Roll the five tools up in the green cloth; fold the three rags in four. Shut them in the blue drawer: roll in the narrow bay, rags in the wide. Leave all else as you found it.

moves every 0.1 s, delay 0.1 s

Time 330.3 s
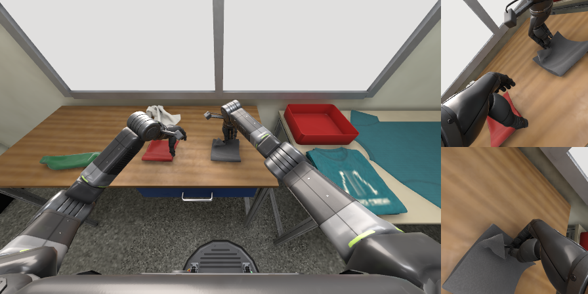C549 R511642383501595469500531595000t513537625i517552626m504551625r488547622l472549609e550584305 L456622355500600499470500404084t515503624i521404625m504403625r488403621l472404607e400600277 E500549

hold
R501498498
hold
R501498498
hold
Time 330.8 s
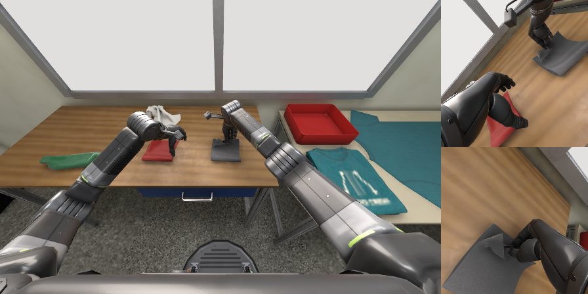C549 R511642383501595470500530595000t513537625i517552626m504551625r488547622l472549609e550585305 L456622356500600499470500404084t515503624i521404625m504403625r488403621l472404607e400600277 E500549

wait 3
R501498499t504523491i503486495m500496498r500502500l500501500
Rt503509496i504498499m500505500r499510501l499507501
R501497500t501493498i502513500m500515500r500515501l499518501e500494503
Rt500488499i501518501m501513500r500518501l500519500e501493504
R501497501t500485500i500519499m500514500r501511499
